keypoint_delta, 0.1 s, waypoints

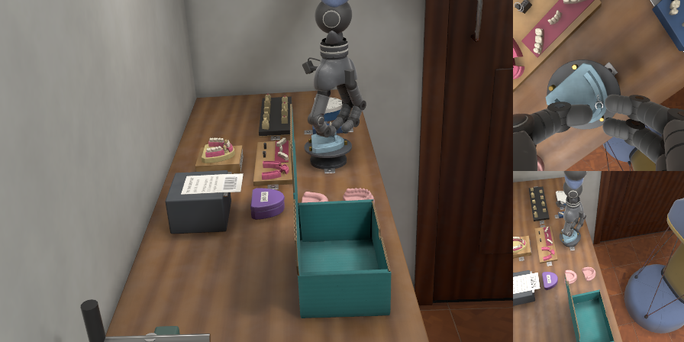R 136 566 1321, 0 100 -1, 73 1 68, 13, tips 0 -19 159, 15 17 161, -15 16 160. Base. Camera 634, -3 44 90, 100 8 0

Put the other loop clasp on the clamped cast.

R477484501500500506498500494t500500500i500500500m500500500 B500500500
